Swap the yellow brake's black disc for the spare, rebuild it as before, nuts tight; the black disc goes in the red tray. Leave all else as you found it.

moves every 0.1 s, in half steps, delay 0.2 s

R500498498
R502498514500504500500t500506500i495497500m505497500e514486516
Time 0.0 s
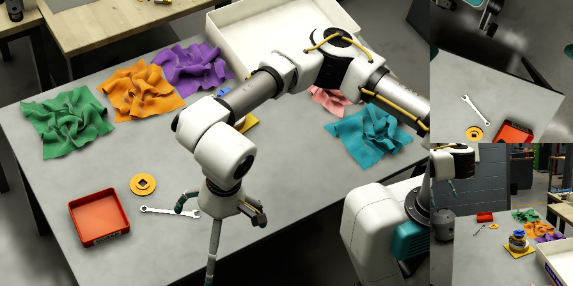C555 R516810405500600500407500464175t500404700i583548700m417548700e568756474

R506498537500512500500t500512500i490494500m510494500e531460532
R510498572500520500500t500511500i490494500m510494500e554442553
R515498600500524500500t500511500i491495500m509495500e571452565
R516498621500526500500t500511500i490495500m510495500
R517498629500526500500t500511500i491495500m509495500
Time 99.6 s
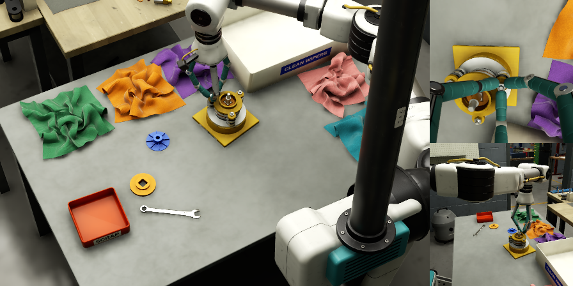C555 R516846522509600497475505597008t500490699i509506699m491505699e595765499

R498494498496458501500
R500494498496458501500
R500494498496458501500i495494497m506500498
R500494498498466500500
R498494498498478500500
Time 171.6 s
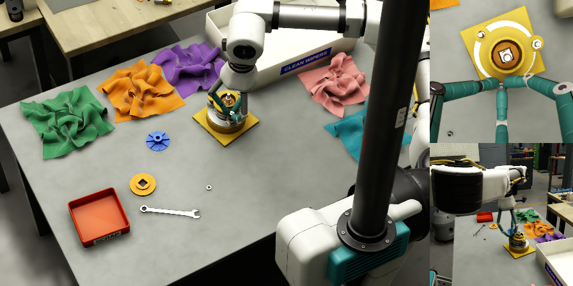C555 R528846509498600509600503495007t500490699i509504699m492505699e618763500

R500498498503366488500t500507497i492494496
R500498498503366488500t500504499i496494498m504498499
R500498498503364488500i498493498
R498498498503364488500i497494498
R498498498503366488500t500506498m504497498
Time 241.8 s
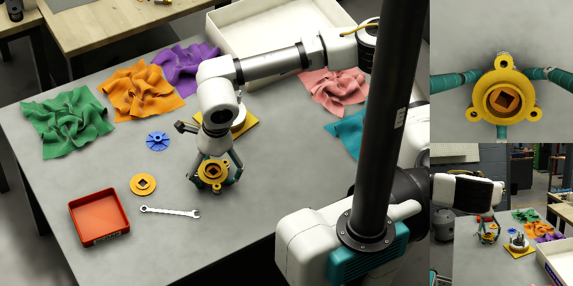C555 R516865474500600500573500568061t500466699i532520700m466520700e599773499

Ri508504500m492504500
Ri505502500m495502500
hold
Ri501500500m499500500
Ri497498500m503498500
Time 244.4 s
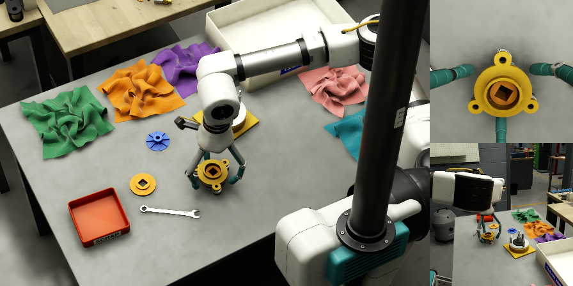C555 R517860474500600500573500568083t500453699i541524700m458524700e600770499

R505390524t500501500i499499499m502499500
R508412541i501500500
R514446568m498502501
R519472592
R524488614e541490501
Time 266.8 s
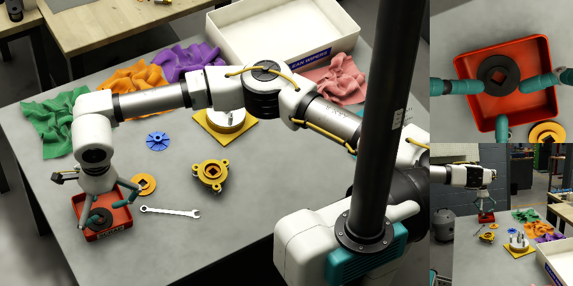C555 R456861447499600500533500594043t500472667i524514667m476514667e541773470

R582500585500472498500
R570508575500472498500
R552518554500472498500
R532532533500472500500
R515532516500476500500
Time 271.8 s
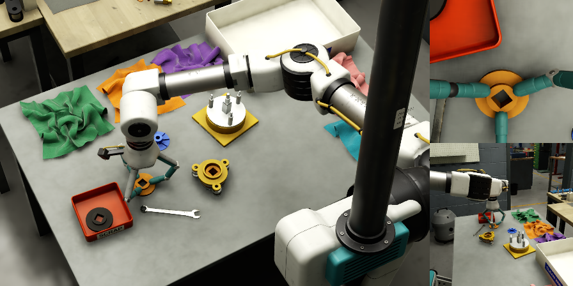C555 R476872469500600500533500595029t500479666i518510667m481510667e561778484

R498472498i496498498m504498498
R498472498t500504499i495497499m506498498
R500478498
Ri495497498
hold
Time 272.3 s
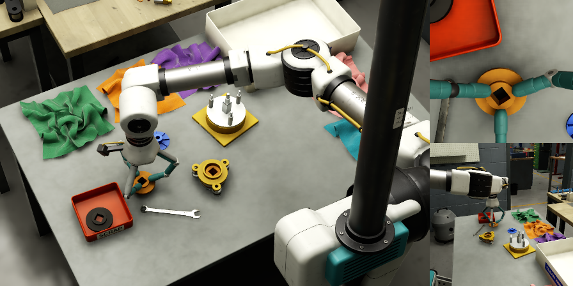C555 R476868469500600500533500595027t500481666i517510667m483510667e561776485

hold
hold
R498484498
R498470498
R498444498
R500424498
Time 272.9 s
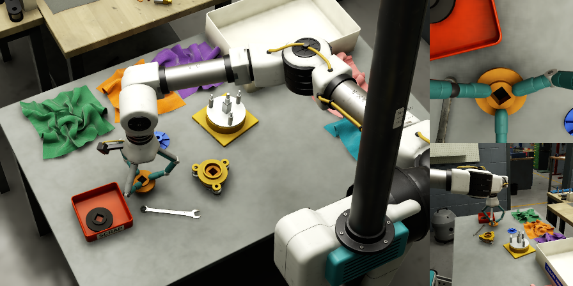C555 R476866469500600500533500595027t500481666i518510667m483510667e561775485

R503408503
R508402508
R519404516500502500500
R532414530
R548434545500504500500
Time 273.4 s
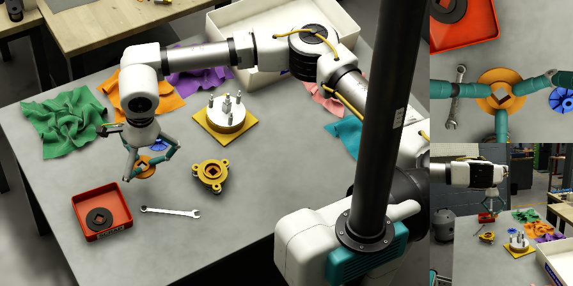C555 R477850470500600500533500594027t500481667i518510667m483510667e563767488

R559458558i494497496m505496497
R565478567500504500500
R571490571
R573496571500504498500
R573496571500504498500
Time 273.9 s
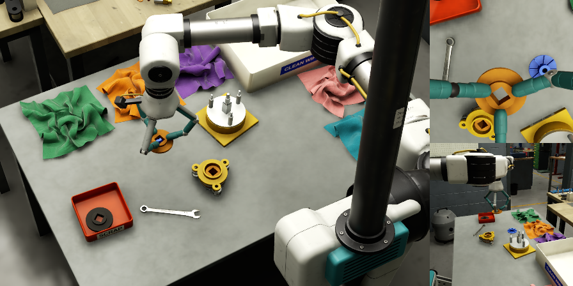C555 R487839481499600500535500594027t500480667i517510667m482509667e574760494

R573498571500504498500
R573498571
R573498571500504500500
R573498571500504500500
R573496571500504500500
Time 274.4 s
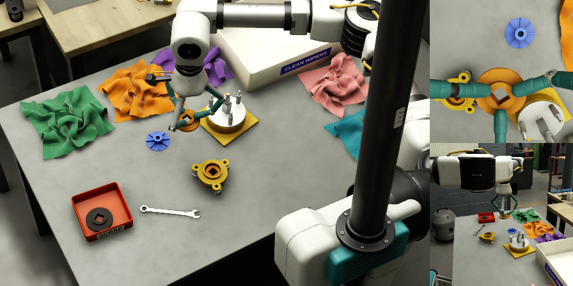C555 R502839496500600500537500593027t500480667i517510667m482509667e590760498

R573498571500504498500
R573500571500504498500e563496503
R571504571500504498500e559498503
R561510560e551502501
R547518547500504500500
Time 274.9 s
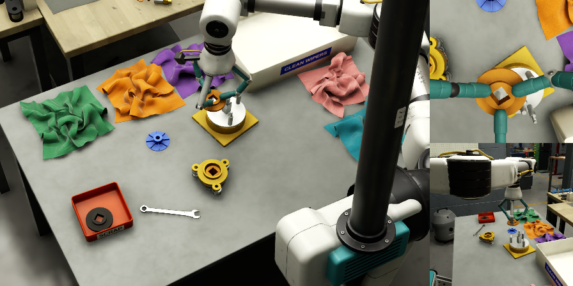C555 R518839511500600500540500592027t500480667i517510667m482509667e605760500

R529516529
Rt500504498i495498498m505498498
hold
hold
hold
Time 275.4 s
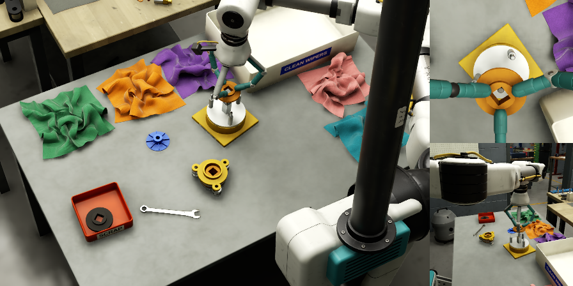C555 R525842519500600499542501591027t500481667i517510667m482509667e612760500

R500512498502498500500
R500526498502496500500
R500536498500494500500
R500538498500494500500
R498534498500494500500
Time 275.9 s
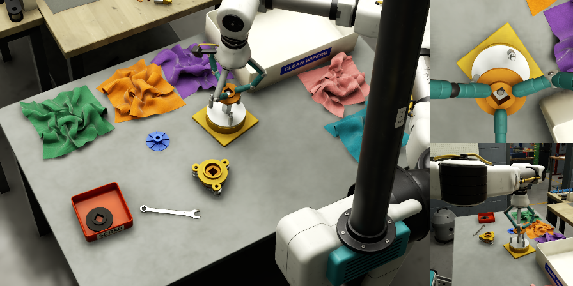C555 R526845519500600500540500591027t500481667i517510667m482509668e612761500

R500530498
R500526498
R498524498502498500500
R498524498
R498524498
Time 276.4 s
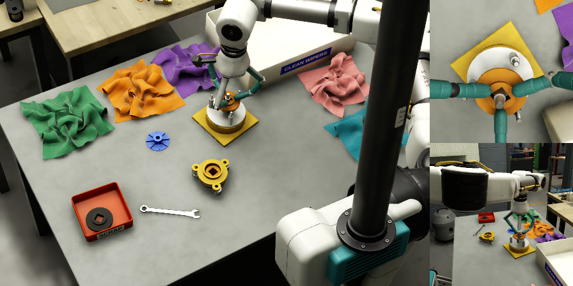C555 R526852520500600500538500593027t500481666i517510667m482509668e612765500

R500524498500500500500
R498524498
R498524498
R498524498
R500516498i496496497m506498497
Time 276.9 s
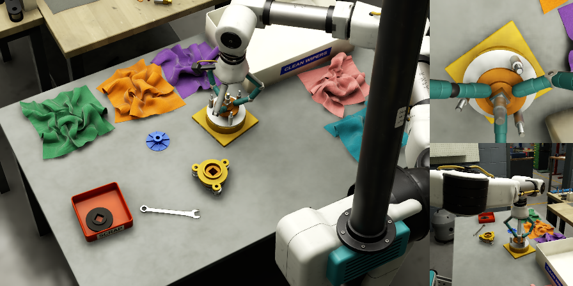C555 R526858520500600500537500593027t500481666i517510667m482509668e611768500

hold
hold
hold
Rt500502499i497498499m503499499
Rt500499500i499500500m500499500
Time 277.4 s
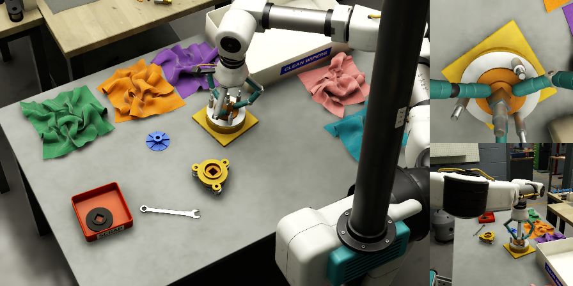C555 R526861520500600500537500593027t500480666i517510667m482509667e611769500

Ri501501500m499500500
Rt500498500i502501500m498501500
Rt500497500i503502500m497502500
Rt500496500i503502500m497502500
Rt500494501i505503500m495503500
Rt500495501m496503500
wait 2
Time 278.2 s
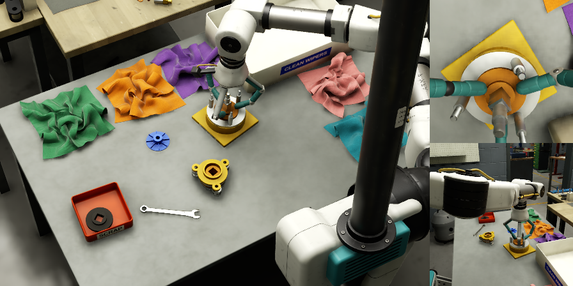C555 R526861520500600500537500593040t500474667i523513667m477513668e611769500

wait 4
R498482498
R498464498
R498438498
R501422496
R499416494
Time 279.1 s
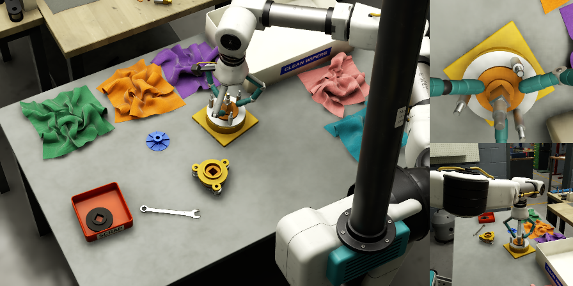C555 R526858520500600500537500593043t500472667i524514667m475514668e611768500

R497422487
R493438468
R488456442
R484474413500510500500e494486501
R479486391500518500500
